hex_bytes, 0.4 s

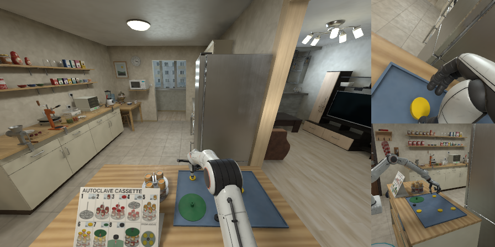R 61 752 795, 0 100 0, 16 0 99, 59, tips 21 26 177, 34 106 178, 8 107 178, -14 57 94, -31 55 84. Base. Camera 819, 0 37 93, 100 0 0

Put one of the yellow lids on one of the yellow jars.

8077FB93C7E27E47FF90A800800800800800800800800800800800800800800800800800800
